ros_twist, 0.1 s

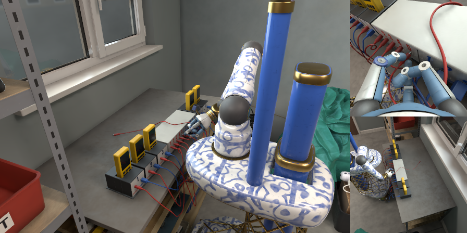R 346 -185 809, 59 63 -50, 27 -74 -61, 13, tips 0 -15 145, -18 -10 95, -7 3 145. Base. Camera -129 816 1501, 42 -78 -47, -89 -46 -4

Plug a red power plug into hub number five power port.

twist: {linear: {x: 0.007, y: -0.005, z: -0.004}, angular: {x: -0.03, y: -0.03, z: 0.05}}
gripper: {position: 0.000}
thumb: {thumb_x: 0.000, thumb_y: 0.000, thumb_z: 0.000}
index: {index_x: 0.000, index_y: 0.000, index_z: 0.000}
middle: {middle_x: 0.000, middle_y: 0.000, middle_z: 0.000}
cmd_vel: {linear: {x: 0.000, y: 0.000}, angular: {z: 0.00}}
